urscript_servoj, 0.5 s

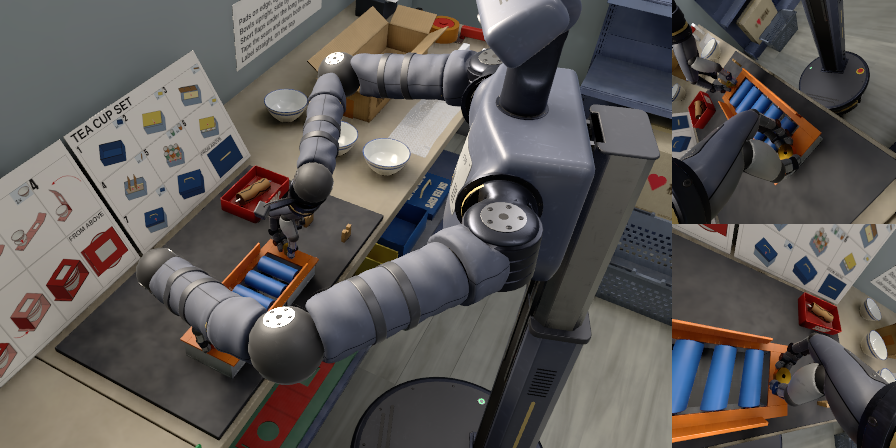R joints 77 18 -99 110 57 -102 138, 436 -34 80, -13 14 -98, 70 -69 -19, 20, tips 19 30 124, 24 62 125, 8 67 126, -10 43 56, -22 41 51. L joints 86 42 -105 81 116 -72 -95, 520 220 79, 12 17 -98, 57 80 20, 18, tips 24 -29 124, 25 -62 125, 5 -63 125, -10 -43 56, -22 -42 51. Torso joints 762. Base. Camera 204 922 1055, 10 -73 -68, -99 -17 3
servoj([1.3446, 0.3151, -1.7224, 1.9242, 0.9872, -1.7773, 2.4162]) # right
rq_move(202) # right
set_thumb([0.019, 0.030, 0.124]) # right
set_index([0.024, 0.062, 0.125]) # right
set_middle([0.008, 0.067, 0.126]) # right
set_ring([-0.010, 0.043, 0.056]) # right
set_little([-0.022, 0.041, 0.051]) # right
servoj([1.4951, 0.7354, -1.8287, 1.4088, 2.0268, -1.2609, -1.6516]) # left
rq_move(206) # left
set_thumb([0.024, -0.029, 0.124]) # left
set_index([0.025, -0.062, 0.125]) # left
set_middle([0.005, -0.063, 0.125]) # left
set_ring([-0.010, -0.043, 0.056]) # left
set_little([-0.022, -0.042, 0.051]) # left
set_torso([0.762])
set_base([0.000, 0.000, 0.0000])

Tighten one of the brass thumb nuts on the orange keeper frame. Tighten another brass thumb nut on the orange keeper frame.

servoj([1.4121, 0.3654, -1.6914, 2.0219, 1.0222, -1.7612, 2.2537]) # right
rq_move(108) # right
set_thumb([0.017, 0.010, 0.124]) # right
set_index([0.023, 0.087, 0.125]) # right
set_middle([0.007, 0.085, 0.125]) # right
set_ring([-0.010, 0.041, 0.062]) # right
set_little([-0.022, 0.041, 0.054]) # right
servoj([1.5489, 0.8030, -1.8053, 1.4828, 2.0289, -1.2484, -1.4734]) # left
rq_move(101) # left
set_thumb([0.018, -0.008, 0.125]) # left
set_index([0.024, -0.088, 0.125]) # left
set_middle([0.006, -0.087, 0.125]) # left
set_ring([-0.010, -0.041, 0.060]) # left
set_little([-0.022, -0.041, 0.054]) # left
set_base([0.000, 0.000, -0.0003])
